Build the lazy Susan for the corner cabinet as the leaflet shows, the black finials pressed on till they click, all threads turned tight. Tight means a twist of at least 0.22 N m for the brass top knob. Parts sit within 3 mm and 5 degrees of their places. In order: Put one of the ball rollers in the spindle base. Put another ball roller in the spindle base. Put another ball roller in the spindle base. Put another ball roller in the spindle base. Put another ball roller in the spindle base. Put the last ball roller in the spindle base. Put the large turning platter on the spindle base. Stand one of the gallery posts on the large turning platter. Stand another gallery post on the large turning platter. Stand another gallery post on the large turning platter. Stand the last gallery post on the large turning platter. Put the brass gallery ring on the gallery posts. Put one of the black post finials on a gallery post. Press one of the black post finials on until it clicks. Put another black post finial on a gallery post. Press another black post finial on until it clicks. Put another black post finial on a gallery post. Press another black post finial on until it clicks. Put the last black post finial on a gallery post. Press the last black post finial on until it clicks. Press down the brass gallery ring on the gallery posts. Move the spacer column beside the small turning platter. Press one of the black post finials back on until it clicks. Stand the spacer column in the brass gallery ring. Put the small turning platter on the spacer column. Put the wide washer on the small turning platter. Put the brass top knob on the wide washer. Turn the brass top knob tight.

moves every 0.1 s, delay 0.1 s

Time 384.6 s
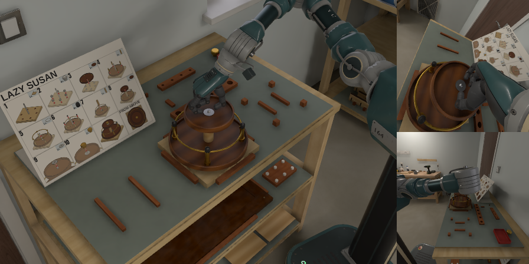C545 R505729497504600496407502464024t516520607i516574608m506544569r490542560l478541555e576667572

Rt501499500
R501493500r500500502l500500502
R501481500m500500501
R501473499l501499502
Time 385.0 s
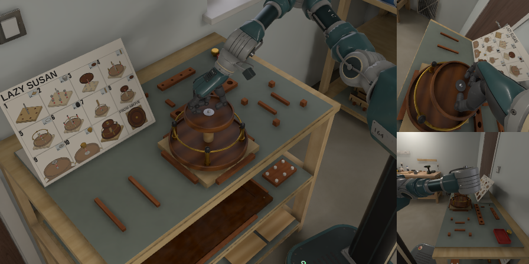C545 R505728497504600496407502464028t516517607i516576608m506544573r490540565l478540558e576667572

R502474499
R502481499
R501490499
hold
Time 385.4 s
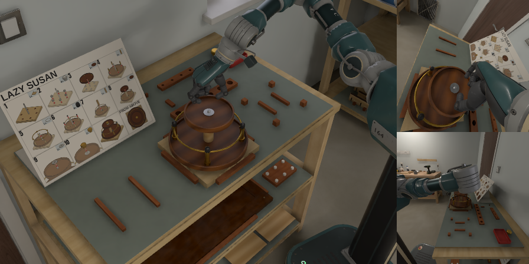C545 R505719497504600496407502464028t516517607i516576608m506544574r490540566l479539559e578665572

hold
hold
hold
R502500499
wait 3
B500500497
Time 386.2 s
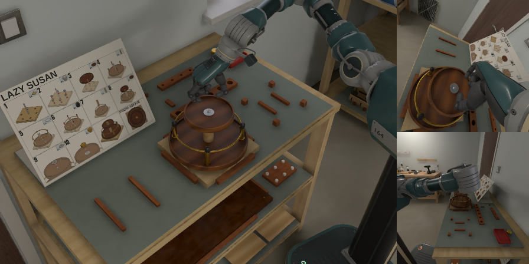C545 R505718497504600496407502464028t516517607i516576608m506544574r490540566l479539559e578665572

B502503487
B505507472
B509512456
B512515444
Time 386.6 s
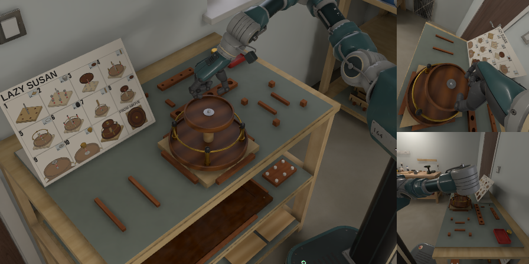C545 R506718502504600496405502469028t516517607i516576608m506544574r490540566l479539559e581665573

B514518435
R500500498 B515519429
B515520425
B515520425
